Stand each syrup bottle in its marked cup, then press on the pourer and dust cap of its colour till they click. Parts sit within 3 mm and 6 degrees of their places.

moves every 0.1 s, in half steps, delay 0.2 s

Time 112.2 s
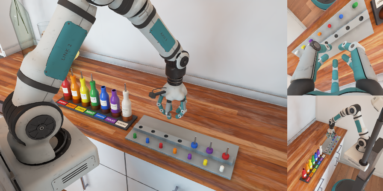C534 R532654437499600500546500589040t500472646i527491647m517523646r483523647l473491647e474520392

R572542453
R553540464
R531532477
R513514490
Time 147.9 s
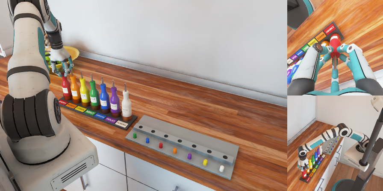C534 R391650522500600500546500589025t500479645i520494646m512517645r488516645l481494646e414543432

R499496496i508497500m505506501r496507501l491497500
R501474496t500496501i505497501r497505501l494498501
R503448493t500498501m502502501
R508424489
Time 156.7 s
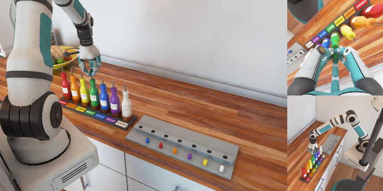C534 R435637499500600500546500589008t500487646i512496646m506511646r494510646l489496646e433519413

R500508498
R499520496t500512493i482506488m490484488r510485488l518506488
R499516496t500504498i493502497m496494497r504495497l506502497
R500504498t500499500i501500500m500501500r500501500l499500500
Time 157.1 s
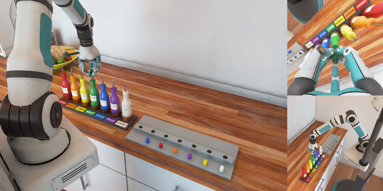C534 R435638499500600500546500589008t500487646i512496646m506511646r494510646l489496646e433520413

hold
Rm500500499r500500499
Rt500499499i500500499m500500499r500500499l500500499
Rt500497499i502499499m501502499r498502499l497499499
Rt500492500i508498500m505506500r495507500l492497500
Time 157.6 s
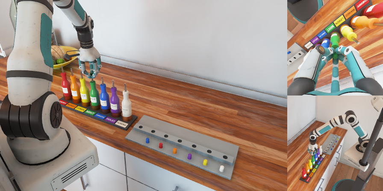C534 R435640499500600500546500589013t500485646i514495646m507512646r493512646l487495646e433520414

R499490496t500491501i510497500m507508500r493508500l489497500
R499466496t500495501i507498501m505506501r495506501l493498501
R503444493m503503501
R510430486m501500501r499500501
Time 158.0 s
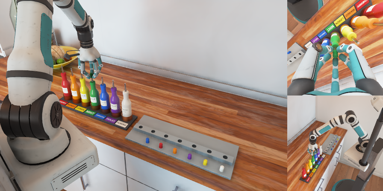C534 R435639499500600500546500589028t500477646i521493646m512518646r488518645l479493646e433520414

R523436474
R539462460
R555492448
R566516438
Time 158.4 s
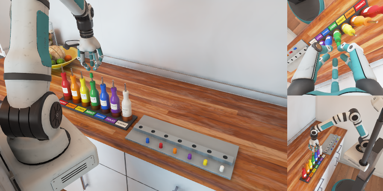C534 R439626496500600500546500589031t500477646i523492647m514519647r486519647l477492646e434515406

R573528431
R575534429
R574536427
R573536429
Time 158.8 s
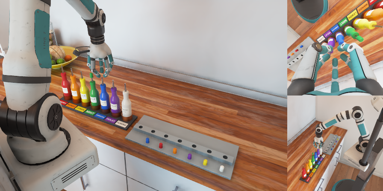C534 R453630482500600500546500589031t500477646i523492647m514519647r486519647l477492646e438511398

R573538429
R573540429
R571544431
R567550434
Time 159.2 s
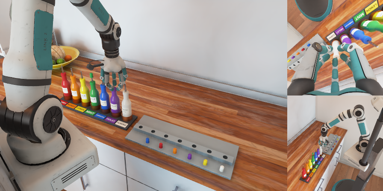C534 R469639467499600500546500589031t500477646i523492647m514519647r486519647l477492646e443509394

R565556436
R562562440
R560566441
R558568441
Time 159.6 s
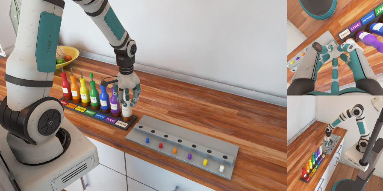C534 R484651453499600500546500589031t500477646i523492647m514519647r486519647l477492646e450511394

R558568443
R557570445
R549568450
R535560463
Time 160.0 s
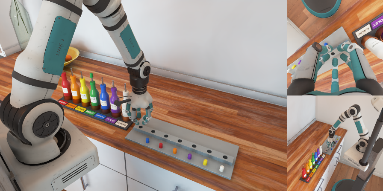C534 R497666440499600500546500589031t500477646i523492647m514519647r486519647l477492646e461516398

R521542477
R508518489
R501502496
hold
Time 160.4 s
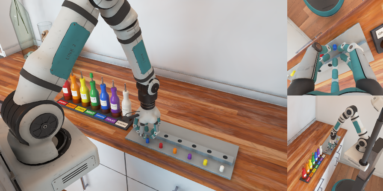C534 R504678434500600500546500589031t500477646i523492647m514519647r486519647l477492646e472523401

hold
R500514498
R500528498t500501500i498501500m499498500r501499500l501501500
R500534498t500505500i495502500m496495500r503496500l504502500
